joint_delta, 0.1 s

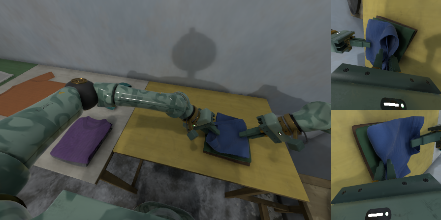R joints 79 68 -82 106 -87 69 -168, 469 -243 833, 0 60 -80, 8 79 60, 8. L joints 85 19 -96 99 93 -36 79, 455 -124 837, 0 -78 -62, 7 62 -78, 16. Torso joints 235. Base. Camera 186 16 1263, 62 14 -77, 21 -98 0

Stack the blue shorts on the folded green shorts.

R500500500500500500500497 L486508509502504516475505 B500500500
